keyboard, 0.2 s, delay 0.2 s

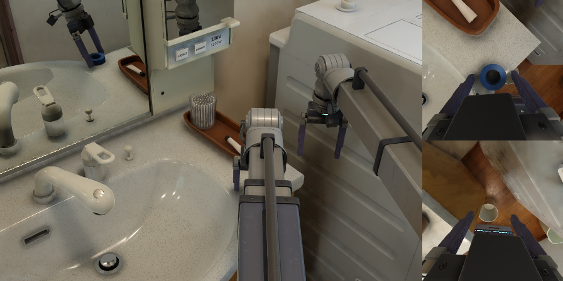R 269 807 1009, 0 100 0, 99 0 -13, 80. L 104 795 868, 2 95 31, 100 0 -6, 80. Camera 812, 0 61 79, 100 0 0

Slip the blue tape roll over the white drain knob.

L> x35
